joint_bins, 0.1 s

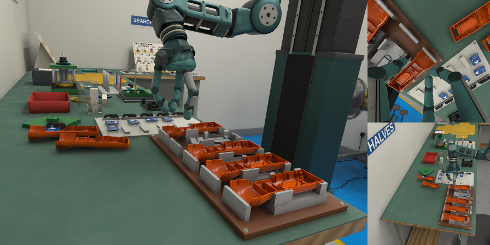R joints 6 -3 99 37 -111 70, 342 34 85, 4 -2 -100, 39 -92 3, 39, tips 0 -60 153, 10 6 153, -11 6 153. Torso joints 839. Base. Camera 537 634 225, -35 -90 -27, -94 34 8

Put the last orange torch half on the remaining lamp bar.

123 145 107 121 125 110 66 128 128 128 128 128 128 128 128 128 128 128 128 128
